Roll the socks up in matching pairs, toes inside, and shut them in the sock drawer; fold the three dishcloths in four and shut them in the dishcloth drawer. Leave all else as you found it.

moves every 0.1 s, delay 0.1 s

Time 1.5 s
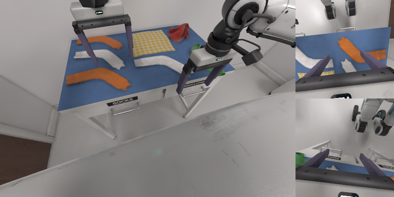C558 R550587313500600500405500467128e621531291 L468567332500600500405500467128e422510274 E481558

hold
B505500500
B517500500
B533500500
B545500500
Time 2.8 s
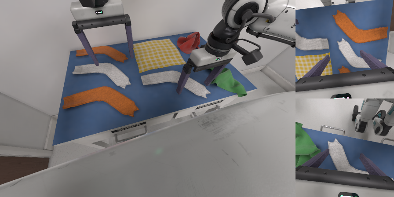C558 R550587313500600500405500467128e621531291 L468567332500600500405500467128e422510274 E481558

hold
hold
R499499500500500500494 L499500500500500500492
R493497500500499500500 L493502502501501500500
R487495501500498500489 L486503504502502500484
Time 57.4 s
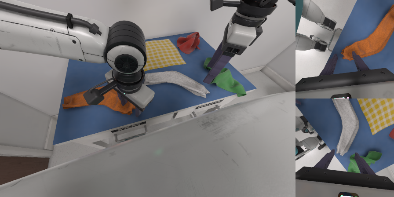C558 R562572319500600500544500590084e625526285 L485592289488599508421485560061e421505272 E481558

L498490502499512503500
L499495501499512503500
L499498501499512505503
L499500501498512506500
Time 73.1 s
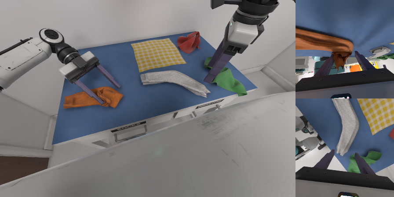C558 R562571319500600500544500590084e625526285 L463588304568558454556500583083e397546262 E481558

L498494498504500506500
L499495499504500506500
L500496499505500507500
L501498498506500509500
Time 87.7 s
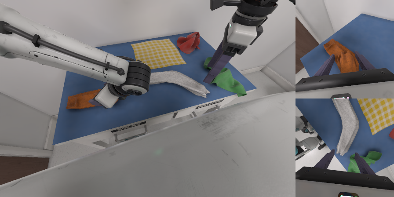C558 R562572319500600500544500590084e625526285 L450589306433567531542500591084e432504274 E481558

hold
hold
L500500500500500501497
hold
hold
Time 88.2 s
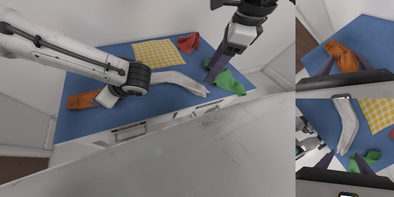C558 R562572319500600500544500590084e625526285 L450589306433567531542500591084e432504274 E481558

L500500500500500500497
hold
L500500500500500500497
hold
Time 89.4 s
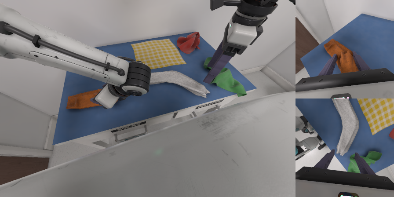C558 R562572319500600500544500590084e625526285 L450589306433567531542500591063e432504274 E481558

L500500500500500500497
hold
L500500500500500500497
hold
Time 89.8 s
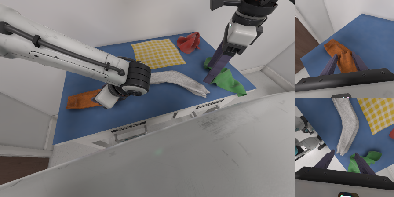C558 R562572319500600500544500590084e625526285 L450589306433567531542500591057e432504274 E481558

L500500500500500500497
hold
L500500500500500500497
hold
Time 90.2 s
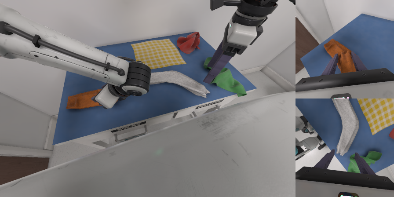C558 R562572319500600500544500590084e625526285 L450589306433567531542500591054e432504274 E481558

L500500500500500500497
hold
L500500500500500500497
hold
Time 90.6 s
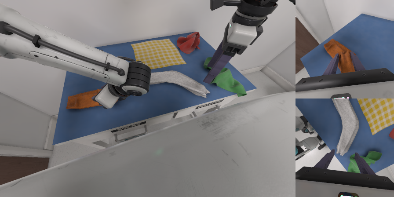C558 R562572319500600500544500590084e625526285 L450589306433567531542500591045e432504274 E481558

L500500500500500500497
hold
L500500500500500500497
hold
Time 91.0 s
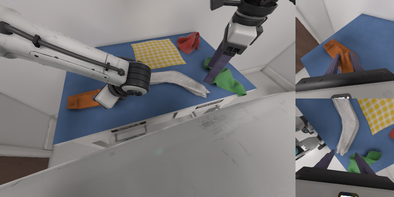C558 R562572319500600500544500590084e625526285 L450589306433567531542500591039e432504274 E481558

L500500500500500500497
hold
L500500500500500500497
hold
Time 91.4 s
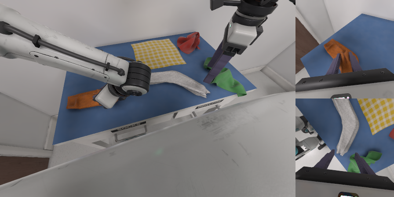C558 R562572319500600500544500590084e625526285 L450589306433567531542500591033e432504274 E481558

L500500500500500500497
hold
L500500500500500500497
hold
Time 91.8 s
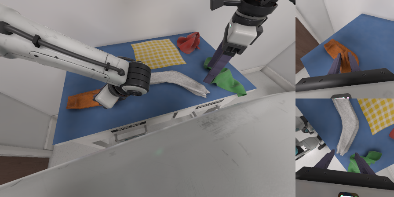C558 R562572319500600500544500590084e625526285 L450589306433567531542500591027e432504274 E481558

L500500500500500500497
hold
L500500500500500500497
hold
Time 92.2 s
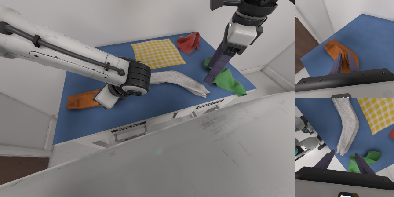C558 R562572319500600500544500590084e625526285 L450589306433567531542500591024e432504274 E481558

L500500500500500500497
hold
L500500500500500500497
hold
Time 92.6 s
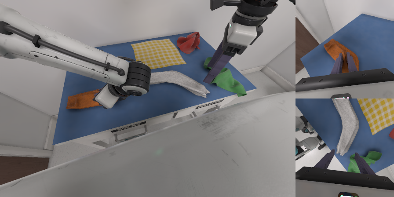C558 R562572319500600500544500590084e625526285 L450589306433567531542500591018e432504274 E481558

L500500500500500500497
hold
L500500500500500500497
hold
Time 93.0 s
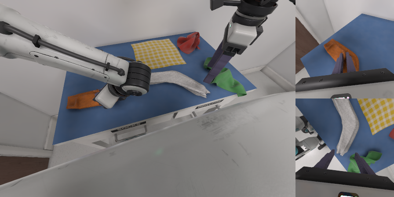C558 R562572319500600500544500590084e625526285 L450589306433567531542500591012e432504274 E481558

L500500500500500500497
hold
hold
L501497500499501499500
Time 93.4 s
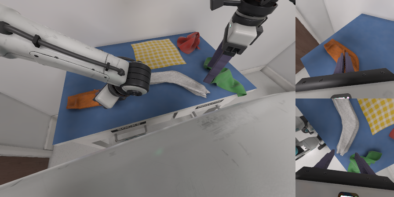C558 R562572319500600500544500590084e625526285 L450589306433567531542500591006e432504274 E481558

L503494500499501498500
L503491499499500497508
L503490499498501496500
L504490499497501495500
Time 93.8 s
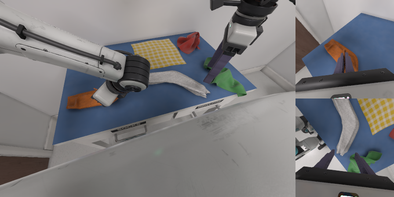C558 R562572319500600500544500590084e625526285 L451585305436570531543500590006e430503273 E481558

L504491498497501495500
L505491498497501494500
L506492498496501493500e489493493
L507492498495501492500
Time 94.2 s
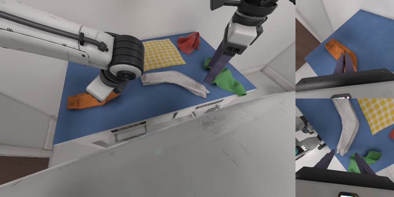C558 R562572319500600500544500590084e625526285 L453581304443577528545500589006e425500271 E481558

L509492498495501490500
L509493498495502489500
L509493497494502489500
L509493497493502488500
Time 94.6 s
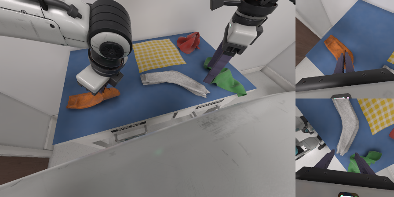C558 R562572319500600500544500590084e625526285 L457578304456587523547500588006e418499267 E481558

L509495498493502487500
L508497498494502488500
L507498498494502488500
L506499498493501488500
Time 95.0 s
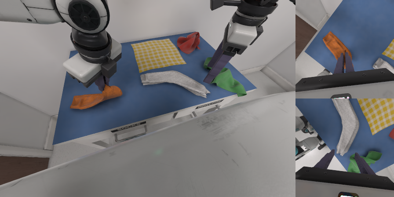C558 R562572319500600500544500590084e625526285 L461576303472595516549500587006e410501264 E481558

L505500498492501488500
L505501498492502488500
L505501498492502487500
L505501498492502487500
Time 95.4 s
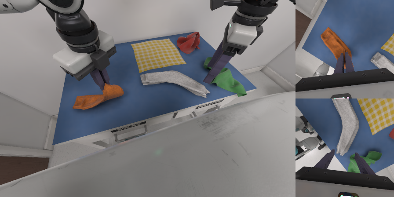C558 R562572319500600500544500590084e625526285 L463576302493600503552501585006e403507262 E481558

L505501498492502487500
L505501498492502487500e490513497
L504501499492501487500e491513497
L503501499493501489500
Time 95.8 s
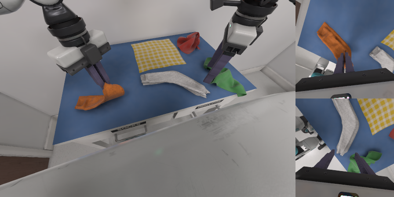C558 R562572319500600500544500590084e625526285 L466576301514599491555500584006e398514261 E481558

L503501499494501490500
L503501499495501492500
L502501499496501494500
hold
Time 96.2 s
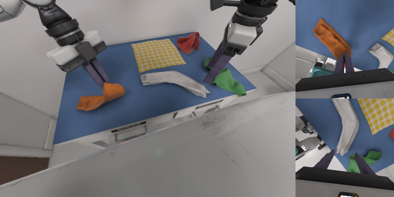C558 R562572319500600500544500590084e625526285 L467577300527595482556500583006e395519260 E481558

hold
L500500500500500500500
hold
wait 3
L502502499497499496500
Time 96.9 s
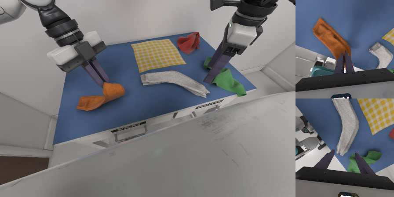C558 R562572319500600500544500590084e625526285 L467577300529594481556500583006e395520260 E481558

L504505499494499491500
L506508499492498488500
L507508499491497486500
L508508499491497486500
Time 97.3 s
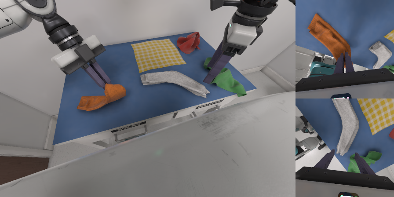C558 R562572319500600500543500590084e625526285 L469579300540588474554500584006e394526260 E481558

L508508498492498486500
L509508498493498487500e498519498
L509507498493498488500e499517498
L509507498493498488500e501518500
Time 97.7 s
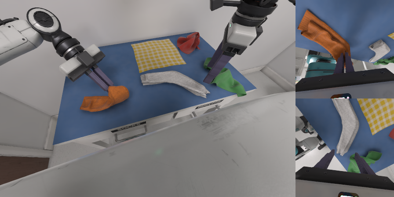C558 R562572319500600500544500590084e625526285 L473583299560572465551499586006e392536259 E481558

L510507498493498488500
L509506498494499490500
L506504498496499493500
L503502499
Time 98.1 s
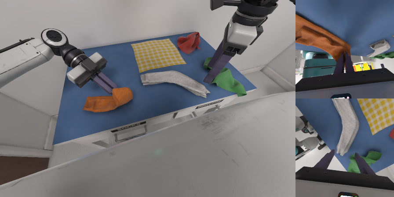C558 R562572319500600500544500590084e625526285 L477585298571557460549500587006e393544259 E481558

L501500500499500499500
hold
L500500500500500500500
hold
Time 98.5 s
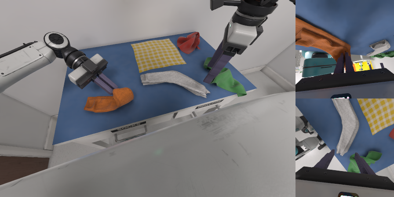C558 R562572319500600500544500590084e625526285 L477585298573556460549500587006e394545259 E481558

L499497500502499504500
L497493500504499508500
L497490501506500511500
L497489501507499512500
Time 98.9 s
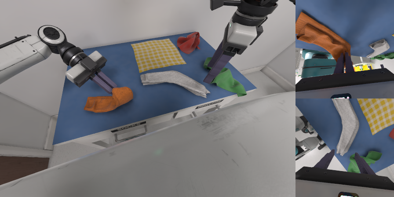C558 R562572319500600500544500590084e625526285 L476583298568563463548500588006e392542259 E481558

L496488501507499514500
L495486501508499515500
L495485501508499515500e502470501
L494484501507499514500e503470500
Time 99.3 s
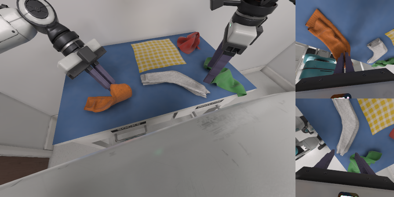C558 R562572319500600500544500590084e625526285 L475578299553580473546500589006e392532259 E481558

L493483501507498514500e505470500
L493481501507498515500
L490477501507498516500
L488475501507497517500
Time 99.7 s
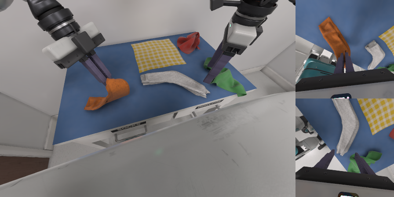C558 R562572319500600500544500590084e625526285 L471570299534593484544500590006e394518259 E481558

L487474501507497517500
L486473501507498517500
L485472501507498516500e515467495
L485473501507497516500
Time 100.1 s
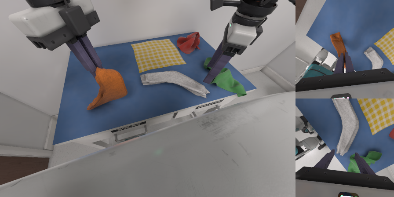C558 R562572319500600500544500590084e625526285 L466559300512599494540501592006e400504258 E481558

L485475502507497515500
L484478502506498513500
L483479502504498512500
L482480502504498512500e511478490
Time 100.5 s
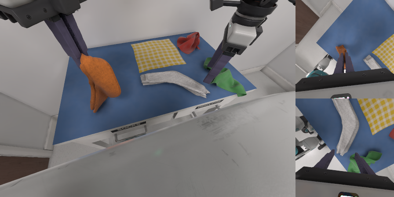C558 R562572319500600500543500590084e625526285 L458547300487599505536500593006e405493255 E481558

L481481502504499512500e512474485
L479481501504499512500e511476484
L478481502504498512500e510478484
L477481503504498511500e510479483
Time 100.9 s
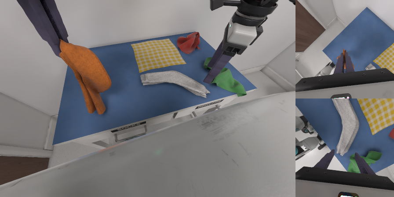C558 R562572319500600500544500590084e625526285 L449538301469594510534501594006e410483250 E481558

L477482503504499511500e510481483
L476483502503499511500e509482483
L476483502503499510500e509484484
L476483502503498509500e505489487
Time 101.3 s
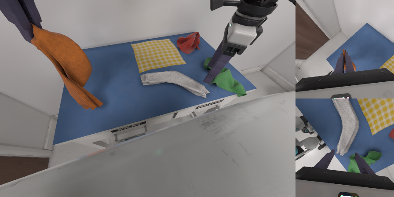C558 R562572319500600500544500590084e625526285 L438530302453587514531501595006e414474242 E481558

L477484502503498509500e502494491
L478485502503499509500
L479487502503499509500
L480488502503499508500
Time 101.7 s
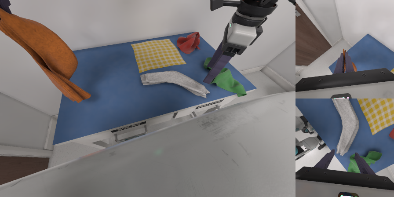C558 R562572319500600500544500590084e625526285 L429524303443581517530501596006e415471238 E481558

L483489502502499506500
L485490501502499505500
L488492501502499505500
L491494501501499504500
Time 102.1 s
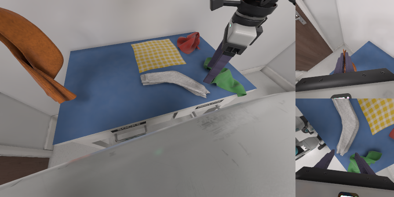C558 R562572319500600500544500590084e625526285 L421519304435573519528500596006e414470236 E481558

L495496500501500503500
hold
L500500500500500500500
hold
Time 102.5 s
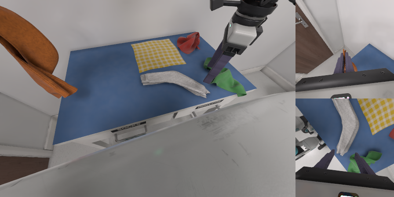C558 R562572319500600500544500590084e625526285 L419517304432571520528500596006e414470235 E481558

hold
hold
hold
hold
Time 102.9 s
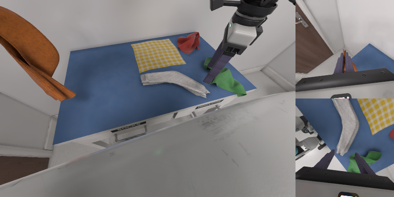C558 R562572319500600500544500590084e625526285 L419517304432571519528500596006e414470235 E481558

hold
hold
hold
hold
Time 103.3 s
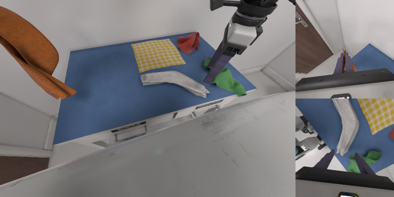C558 R562572319500600500544500590084e625526285 L419517304432571519528500596006e414470235 E481558

hold
hold
hold
hold
hold
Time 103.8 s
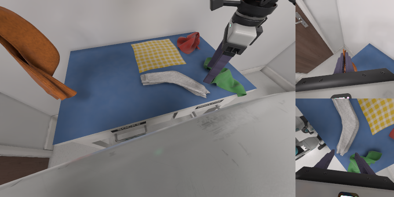C558 R562572319500600500544500590084e625526285 L419517304432571519528500596006e414470235 E481558

hold
hold
hold
hold
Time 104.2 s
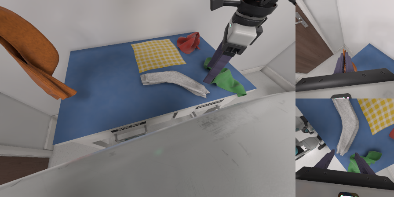C558 R562572319500600500544500590084e625526285 L419517304432571519528500596006e414470235 E481558

hold
hold
hold
hold
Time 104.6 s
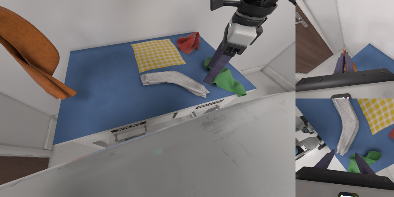C558 R562572319500600500544500590084e625526285 L419517304432571519528500596006e414470235 E481558

hold
L499500499500505500500
L497500498500510500500e488500485
L494500497500513500500
